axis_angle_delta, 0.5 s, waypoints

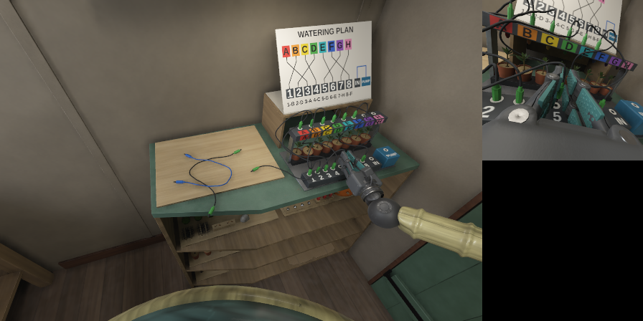R 767 -249 971, 94 34 0, 34 -94 0, 10. Base. Camera 131 15 1520, 70 14 -70, 20 -98 0

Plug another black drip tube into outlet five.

position: 0.1 -0.1 -1.4; rotation: 0.06 0.08 0.99 0.4; gripper: 0.5
base: 0.0 0.0 0.0
